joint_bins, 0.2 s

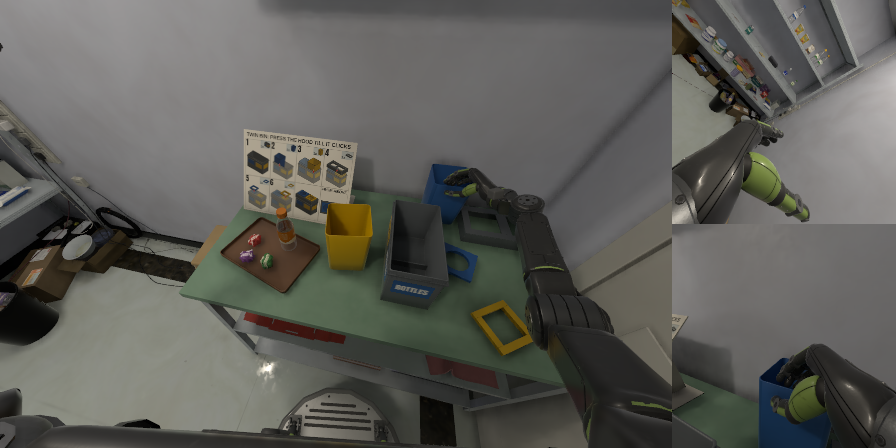R joints 46 28 -7 45 93 -42 -39, 718 -330 178, 47 59 -66, 85 -9 52, 20, tips 15 28 124, 21 63 126, 4 63 125, -12 63 122, -28 66 109. L joints 44 69 7 131 20 -108 141, 416 499 572, 98 17 -3, 17 -96 23, 96, tips 15 12 123, 21 -106 124, 4 -106 125, -13 -107 122, -28 -104 102. Torso joints 454. Base. Head 3 47. Camera 103 5 642, 68 3 -73, 5 -100 0

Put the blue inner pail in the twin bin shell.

128 128 128 128 128 128 128 32 128 130 128 128 126 128 128 125 128 128 125 128 128 126 128 128 128 128 128 128 128 128 255 128 128 128 128 128 128 128 128 128 128 128 128 128 128 128 128 128 128 128 128 128
